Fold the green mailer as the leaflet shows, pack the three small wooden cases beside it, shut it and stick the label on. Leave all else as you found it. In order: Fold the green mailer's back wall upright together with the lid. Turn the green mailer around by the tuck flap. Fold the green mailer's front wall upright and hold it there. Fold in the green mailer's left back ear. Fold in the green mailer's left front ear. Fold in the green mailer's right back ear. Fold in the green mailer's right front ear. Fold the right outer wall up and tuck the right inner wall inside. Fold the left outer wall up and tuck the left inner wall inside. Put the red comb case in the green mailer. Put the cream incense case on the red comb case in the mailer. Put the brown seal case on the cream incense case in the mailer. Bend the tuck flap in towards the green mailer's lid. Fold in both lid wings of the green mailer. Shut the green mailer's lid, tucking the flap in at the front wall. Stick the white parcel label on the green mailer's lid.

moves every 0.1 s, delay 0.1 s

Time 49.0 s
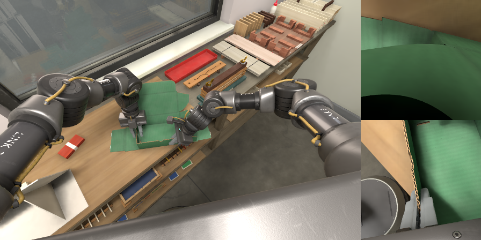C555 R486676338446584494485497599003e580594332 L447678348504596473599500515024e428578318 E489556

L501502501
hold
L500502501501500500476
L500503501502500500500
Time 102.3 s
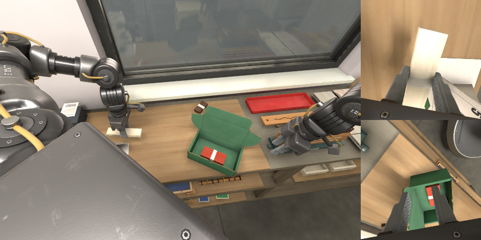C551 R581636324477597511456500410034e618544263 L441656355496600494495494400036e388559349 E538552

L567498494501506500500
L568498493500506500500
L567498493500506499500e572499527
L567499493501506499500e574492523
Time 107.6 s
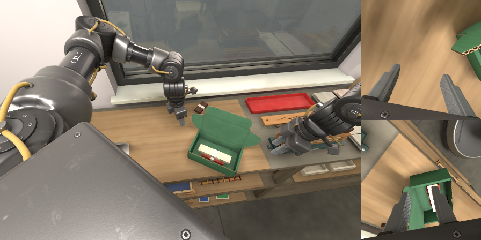C551 R581636324477597511456500410034e618544262 L500656381509599513541509409064e440560370 E538552

L545502556502475492500e539507501
L545502556501476492500e543508499
L542507554501477492500e547513497
L540514550501479492500e551519494
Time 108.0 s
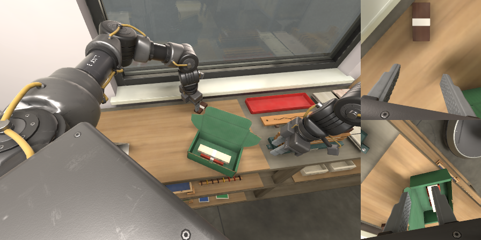C551 R581636324477597512456500410034e618544263 L517658403514597518569504428064e457563370 E538552

L531526537501484494500
L519537520
L508536506
L503521500
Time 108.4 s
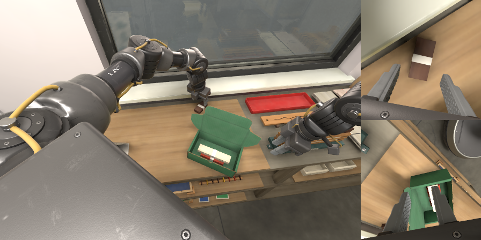C551 R581636324477597512456500410034e617544263 L525670414516597521579500439064e470574366 E538552

L501506499500500499500
hold
L501500499
hold
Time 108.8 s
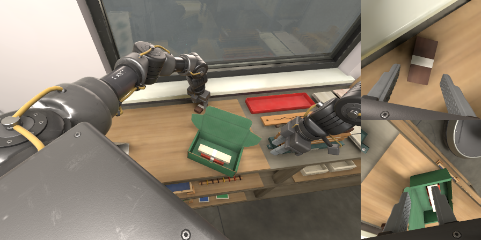C551 R581636324477597512456500410034e618544263 L525672414517596521579499439064e471575365 E538552

L501502500
L502510502
L503520504500501501500
L504527505
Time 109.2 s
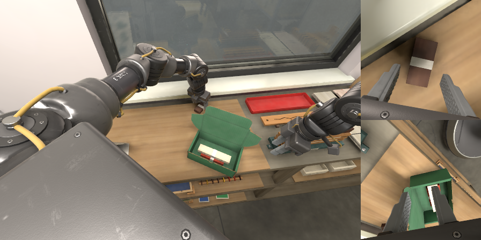C551 R581636324477597512456500410034e618544263 L526675414516597520579500439064e475578364 E538552

L504526506
L503517504
L502506502500500500500
hold
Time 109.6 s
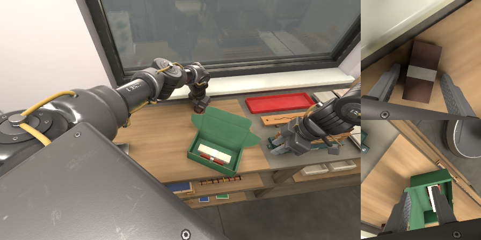C551 R581636324477597511456500410034e617544263 L527683416516597520579500438064e484585358 E538552

hold
hold
hold
L500500499500500500460
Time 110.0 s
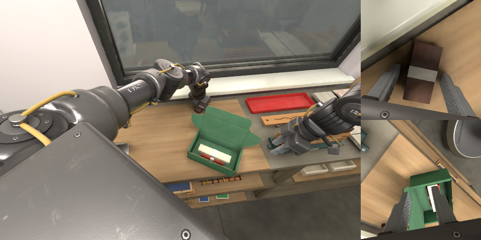C551 R581636324477597512456500410034e618544263 L527683416516597520579500438064e484585358 E538552

L500500499500500500460
L500499500500500500460
L500499500500500500460
L500500500500500500460
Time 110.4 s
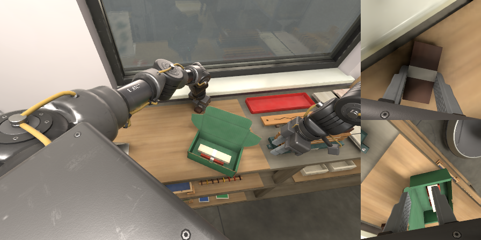C551 R581636324477597511456500410034e618544263 L527682416516597520579500438039e484585358 E538552

hold
hold
hold
L500498498
L501485490
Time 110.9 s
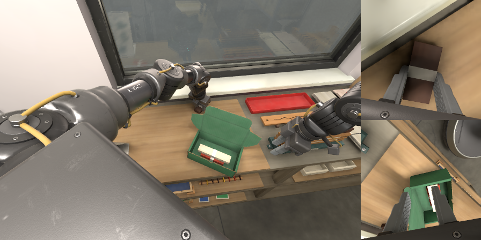C551 R581636324477597511456500410034e617544263 L527682416516597520579500438039e484585358 E538552

L502469483
L502456477
L501453473
L493456468499504500500
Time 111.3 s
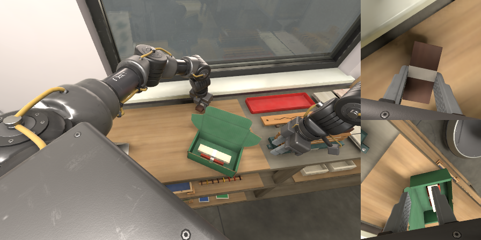C551 R581636324477597511456500410034e618544262 L528668408516597521579500438039e469574366 E538552

L481462463499508500500
L465474459500512500500
L452485457500515500500
L444494456499518500500e433490499
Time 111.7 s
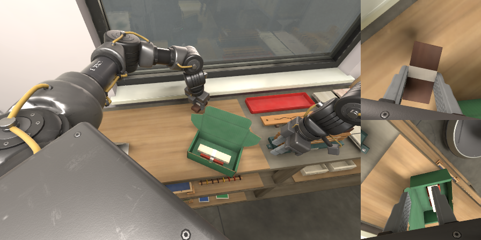C551 R581636324476597511456500410034e617544263 L516657392519596519569501428039e447567370 E538552

L442497456499519500500
L445497454499520501500
L448498451499522501500
L469499450499527501500
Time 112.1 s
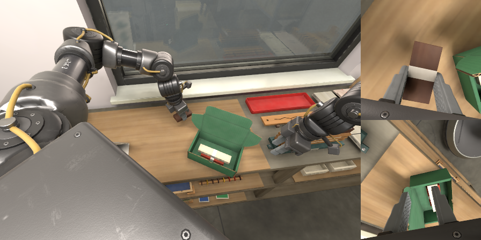C551 R581636324477597511456500410034e618544263 L497655377522597513550500414039e428565368 E538552

L497500448499532500500
L528502453499533500500e526504507
L549503461500531500500e550505512
L560503469500528500500
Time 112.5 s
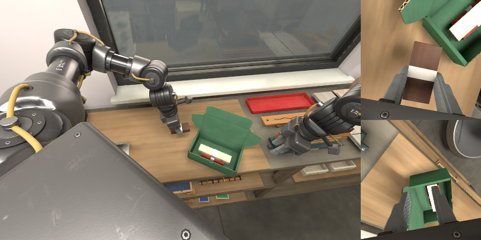C551 R581636324477597511456500410034e618544263 L502656357526597502506500400039e428566368 E538552

L560503471500526501500
L560502472500526500500
L559502472500526500500
L551508476500522500500e558506496
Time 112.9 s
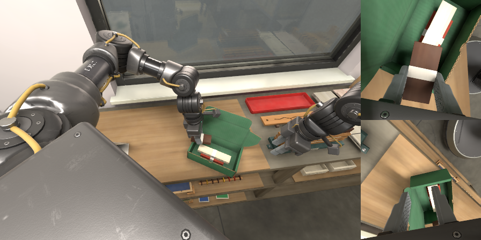C551 R581636324477597511456500410034e618544263 L525657345524597492470500405039e454569369 E538552

L537518482500516500500e545510493
L521519490500509499500
hold
hold
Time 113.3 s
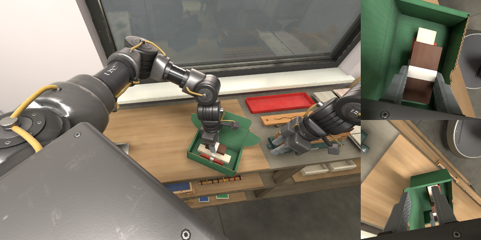C551 R581636324476597511456500410034e617544263 L535663340523597488455500411039e465572367 E538552

L498499501500500500500
hold
L501500500
hold
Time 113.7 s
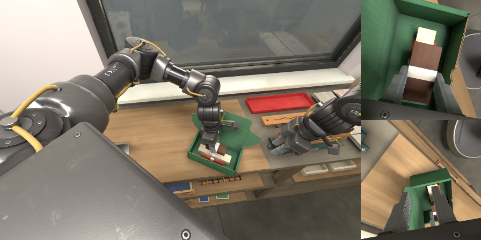C551 R581636324477597512456500410034e617544263 L535663340523597488455500411039e466572367 E538552

hold
L499509500
L499524500
L500530499
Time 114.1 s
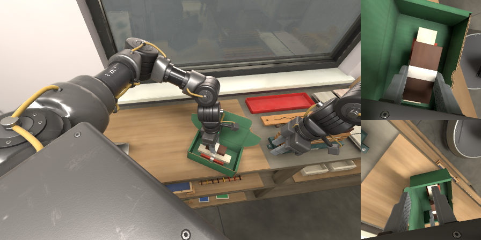C551 R581636324477597512456500410034e618544263 L535667340523597488455500411039e466575367 E538552

L500525499
L500513500
hold
hold
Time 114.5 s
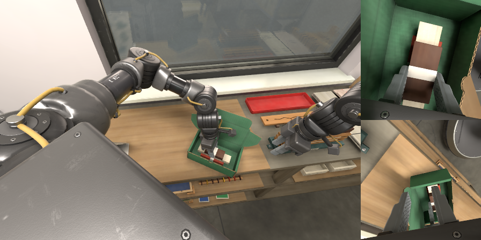C551 R581636324477597511456500410034e617544263 L535673340523597488455500411039e466579365 E538552

hold
hold
R497498504498518509500 L500500500500500500510
R495496508495537519500 L500497500500500500508
R495495510492547525500 L500479500
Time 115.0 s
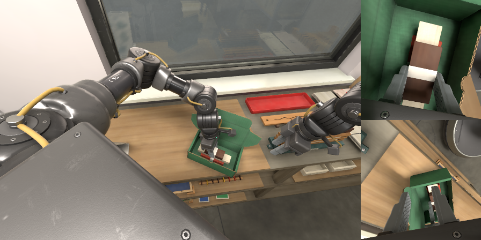C551 R581636325472595514443495418034e621548260 L535673340523597488455500411045e467579365 E538552

R495495510489546527500 L497460500501502500500
R494494510487544528500 L481455505503510499500e480467511
R493494510484543529500 L461463510505519498500e460467512
R492494510481540530500 L444473515506527497500e444472509
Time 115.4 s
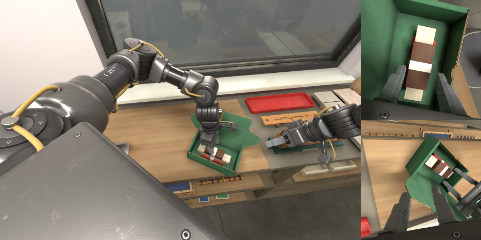C551 R578634330450583525415458469034e626561252 L530660342523597489448503415047e458568369 E538552

R492495511479538531500 L436480517507532496500
R492495511477536533500 L434484518507534496500
R494495510475534533500 L437485517508534497500
R494495509473531534500 L445484519510541497500
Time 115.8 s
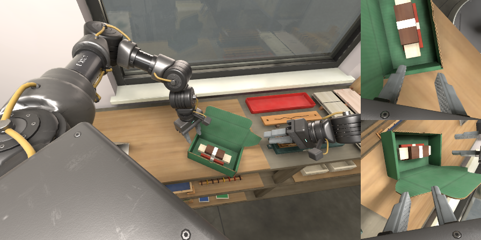C551 R576631334432565533440424527034e627575248 L506651348524597489418514445047e431560369 E538552

R494495509471529536500 L455483521513550497500
R493495510469526537500 L475484521514556498500e482482496
R494495511467523537500 L494486520514559498500e503482501
R494495511466519538500 L511487519514560499500
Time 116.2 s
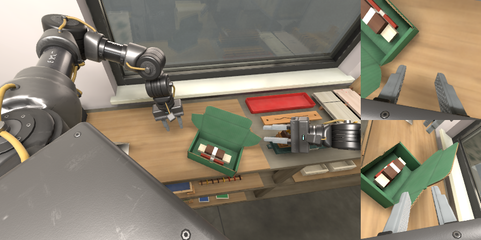C551 R573629338419543540498430571034e623587248 L491645356521597490403522512047e421553367 E538552

R495495511466516538500 L520488518513560500500
R494496510465513538500 L524489517512559501500
R494494509467510536500 L526489517511559501500
R495496506478505524500 L527489517510560502500e542483506
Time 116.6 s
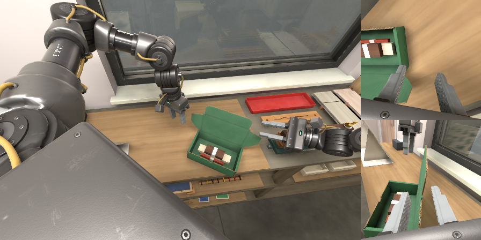C551 R571627342412518543540481590034e613594253 L498640364514599493444514581047e433549370 E538552

R497498502490502511500 L527490517510561502500e542481504
L527489516509561502500e542481501
L526489515507557503500
L517493510504537502500
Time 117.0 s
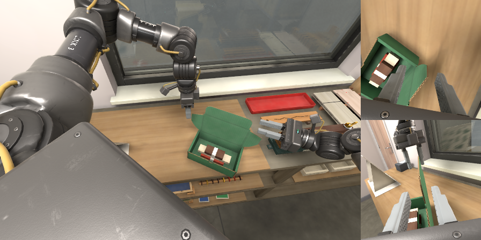C551 R570627343411510544545501589034e611595255 L508637369508600496513503599047e446544371 E538552

L507497504502516501500
hold
hold
hold
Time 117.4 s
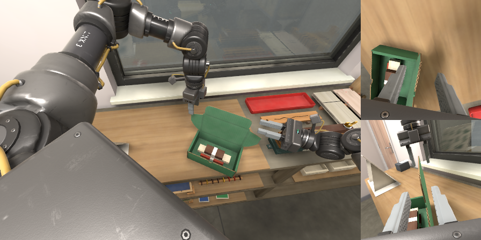C551 R570627343411511544545500589034e612595255 L512635372505600498544500590047e453541370 E538552

R501500500
hold
L501500499
hold
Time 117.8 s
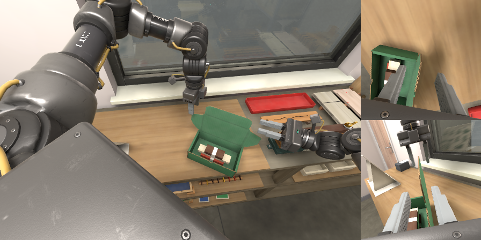C551 R570627343411511544545500589034e611594255 L512635372505600498544500590047e453541370 E538552

hold
hold
hold
R489501504 L500511499500500500487
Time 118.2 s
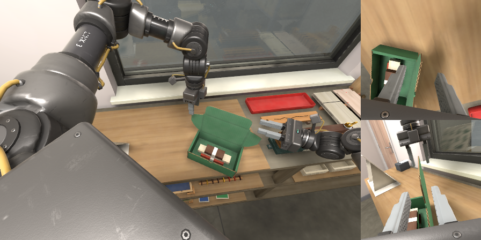C551 R570627343411511544545500589034e612594255 L512635372505600498544500590047e453541370 E538552

R478502509 L500522499
R471503513 L499529499500499500500
R474503513 L499527499
R483502508 L500518499
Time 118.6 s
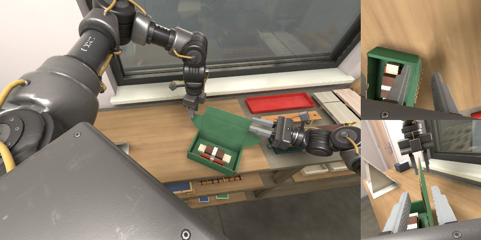C551 R562628347411511544544500590034e608596257 L512644371505600498544500590034e454546371 E538552

hold
hold
hold
R500500500
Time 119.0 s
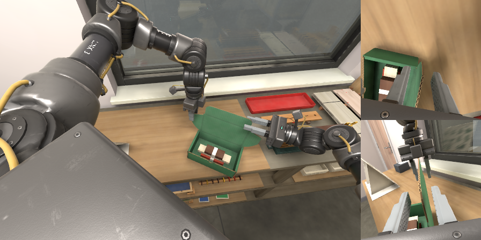C551 R559628348411511544545500589034e606597258 L512647371505600498543500590034e455549371 E538552

hold
R499500500
hold
hold
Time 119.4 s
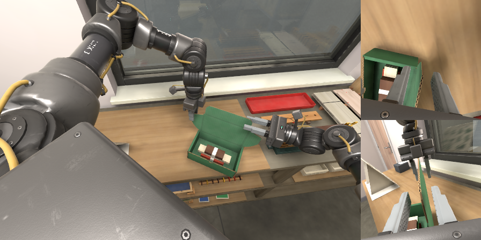C551 R559628348411511544545500589034e606598258 L512647371505600498543500590034e455549371 E538552

hold
hold
hold
L499500500
L499500500
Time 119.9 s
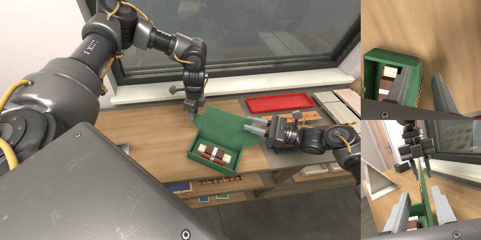C551 R559628348411511544545500589034e606598258 L512647371505600498543499590034e455549371 E538552

hold
hold
R500500500500500500466 L500500500499499500466
hold
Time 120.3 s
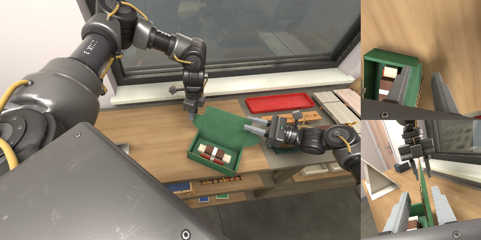C551 R559628348411511544545500589030e606598258 L512647371505600498543500590034e455549371 E538552

L500500500500500500500
hold
hold
hold
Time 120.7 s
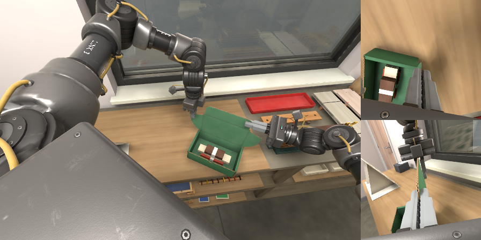C551 R559628348411511544545500589002e606598258 L512647371505600498543500590002e455549371 E538552

hold
hold
R498500497510500495500
R496501492527500486500
R494504488542500480500
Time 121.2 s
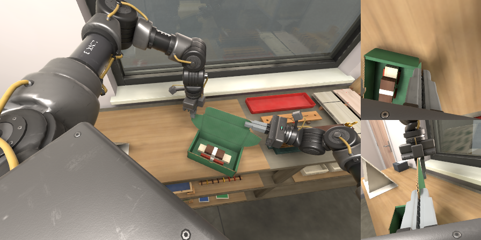C551 R559628347411511545544491589002e606598257 L512647371505600498543500590002e455549371 E538552

R494507486547500477500
R494509488549500476500
R495511490548500476500
R496513492548500476500
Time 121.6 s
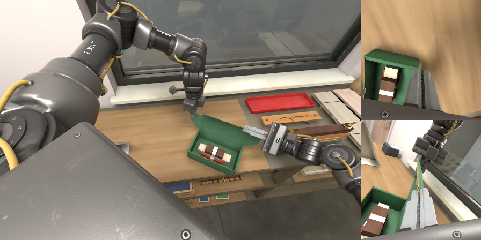C551 R556631342415507552528422556002e611608243 L512647372504600499543499590002e455549371 E538552

R497514494547500477500
R498514496546500477500
R499514499545500478500
R500512500536500482500
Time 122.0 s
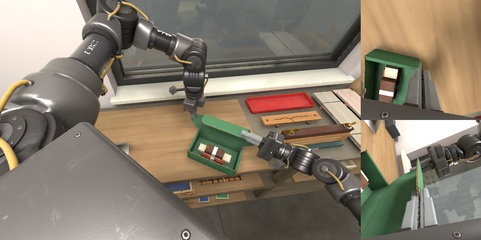C551 R555637341416499554499400498002e611610241 L512647371504600499543499590002e455549371 E538552

R500506501519500490500
hold
hold
hold
hold
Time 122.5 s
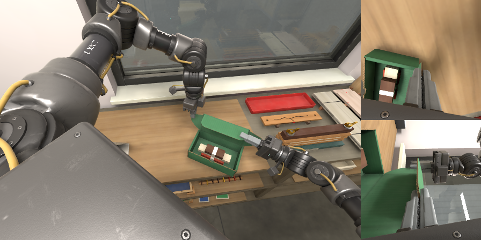C551 R555638341415498553491402481002e611609241 L512647371504600499543499590002e455549371 E538552

hold
L500499499
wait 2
R508497495491501505524
R516493489481500509500
R523491485476500512500
R525492485478500508500
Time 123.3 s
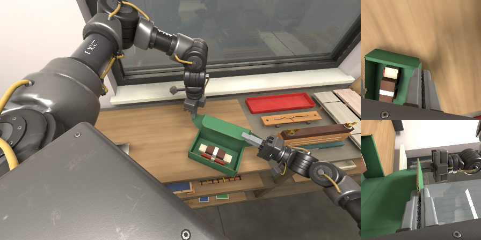C551 R559637338416500554499400498017e614609237 L512647371505600498543500590002e455549371 E538552

R520494491491500490500
R518494497505497469500
R516496499513492457500
R516497499514489455500
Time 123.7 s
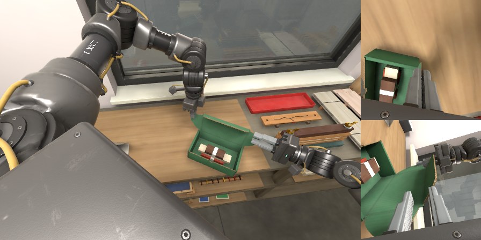C551 R566634335417517553485401508026e621601235 L512647371505600498543500590002e455549371 E538552

R516497499513485455500
R515497500512481456500
R512497502510477457500
R509500503507474459500
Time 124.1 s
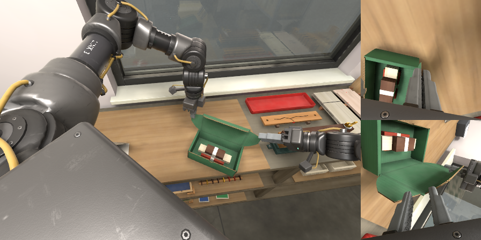C551 R572633335430556544432429483026e629579242 L512647371505600498543500590002e455549371 E538552

R506501505505471460500
R504502505502469462500
R502502506499467464500
R502503506497465466500
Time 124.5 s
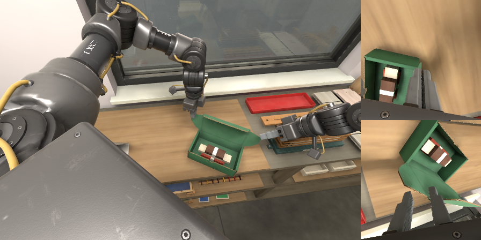C551 R575634337459588525420479444026e617553264 L512647371505600498543500590002e455549371 E538552

R501504506493464468500
R500503506491466471500
R499501505493477482500
hold
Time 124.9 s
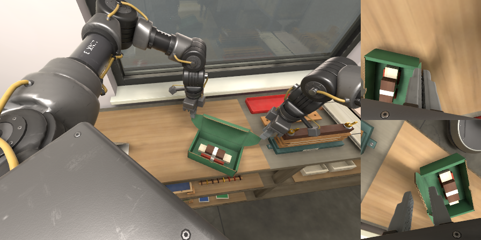C551 R576635339489599506447499415026e597543278 L512647371505600498543500590002e455549371 E538552

hold
R501500498500500500500
R500500499
hold
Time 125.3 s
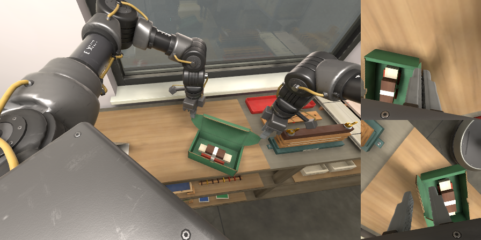C551 R576635340495600503455500411026e591542281 L512647371505600498543500590002e454549371 E538552

R498506501500501500500
R499517501501501500500
R500526501501502500500
R501529502
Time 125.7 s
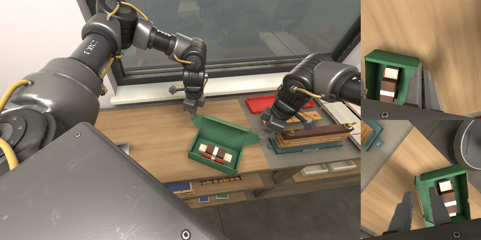C551 R576639340495600503454501411026e591546281 L512647371505600498543500590002e455549371 E538552

R500523501501501499500
R499512501
hold
hold
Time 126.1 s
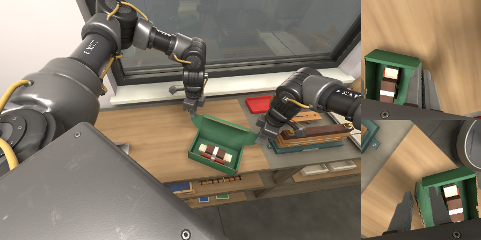C551 R576647340496600504453502412026e590550282 L512647371505600498543500590002e455549371 E538552

hold
hold
hold
R500500500500500500474
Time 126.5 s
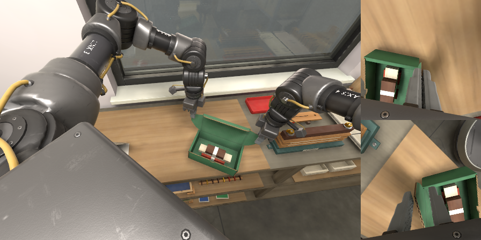C551 R576647340496600504453502412026e590550282 L512647371505600498543500590002e455549371 E538552

hold
hold
hold
hold
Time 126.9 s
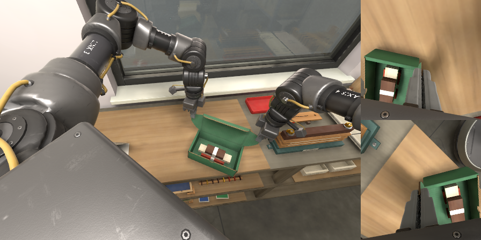C551 R576647340496600504453502412002e590550282 L512647371505600498543500590002e455549371 E538552

hold
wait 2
R499499498501509500500 L500500497500491500500
R496500494501524500500 L500500493501475499500
R493500492501536501500 L501500490501462499500
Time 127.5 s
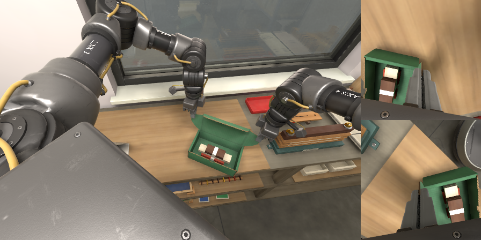C551 R576647340496600504450502413002e590550282 L512647371505600498540499592002e455549371 E538552

R490500492500540501500 L504500489500457499500
R489500494500541501500 L507500490500457499500e506504500
R488500495500541501500 L509500491500457499500e510503500
R487500497500541501500 L512500491500457499500e514503500
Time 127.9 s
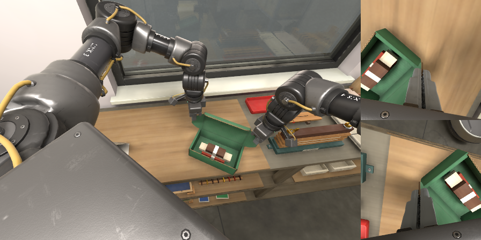C551 R572647337499600506410502456002e594555280 L513647367506600503479498598002e455552371 E538552

R487500499500541501500 L514500492499457499500
R486500501500541501500e489502505 L516500493501457498500
R486500504501541501500e486499508 L516501494503458496500
R485501504502540500500e485497507 L513505493508465492500
